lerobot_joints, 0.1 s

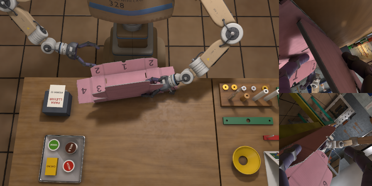R joints 63 76 -114 115 3 37 -4, 261 -187 868, 11 97 -23, -69 24 69, 83, tips 0 -55 148, 0 44 147. L joints 74 41 -107 91 -9 20 -57, 430 70 830, 13 -87 -48, 91 -8 40, 61, tips 0 39 146, 0 -39 146. Torso joints 455. Base. Camera 859 46 2103, -31 0 -95, -1 100 0
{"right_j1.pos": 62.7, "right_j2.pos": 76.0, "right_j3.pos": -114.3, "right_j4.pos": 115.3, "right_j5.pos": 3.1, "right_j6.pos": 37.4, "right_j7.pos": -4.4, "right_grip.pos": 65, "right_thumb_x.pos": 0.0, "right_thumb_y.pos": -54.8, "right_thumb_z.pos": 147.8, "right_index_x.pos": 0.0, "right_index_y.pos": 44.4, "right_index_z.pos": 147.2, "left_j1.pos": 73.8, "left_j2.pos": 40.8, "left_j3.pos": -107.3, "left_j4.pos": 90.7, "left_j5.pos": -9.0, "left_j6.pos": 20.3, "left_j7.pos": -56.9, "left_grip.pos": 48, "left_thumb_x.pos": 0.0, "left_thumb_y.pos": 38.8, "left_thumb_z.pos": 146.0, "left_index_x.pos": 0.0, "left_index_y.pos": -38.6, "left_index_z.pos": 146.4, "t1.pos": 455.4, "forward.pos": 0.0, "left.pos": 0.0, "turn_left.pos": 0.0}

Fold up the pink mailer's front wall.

{"right_j1.pos": 63.0, "right_j2.pos": 68.8, "right_j3.pos": -117.2, "right_j4.pos": 121.6, "right_j5.pos": 7.3, "right_j6.pos": 24.6, "right_j7.pos": -3.8, "right_grip.pos": 75, "right_thumb_x.pos": 0.0, "right_thumb_y.pos": -57.0, "right_thumb_z.pos": 146.4, "right_index_x.pos": 0.0, "right_index_y.pos": 55.0, "right_index_z.pos": 146.9, "left_j1.pos": 73.0, "left_j2.pos": 40.5, "left_j3.pos": -108.3, "left_j4.pos": 90.6, "left_j5.pos": -8.7, "left_j6.pos": 18.8, "left_j7.pos": -59.0, "left_grip.pos": 68, "left_thumb_x.pos": 0.0, "left_thumb_y.pos": 35.5, "left_thumb_z.pos": 145.7, "left_index_x.pos": 0.0, "left_index_y.pos": -66.7, "left_index_z.pos": 145.4, "t1.pos": 453.9, "forward.pos": 0.0, "left.pos": -0.1, "turn_left.pos": 0.0}
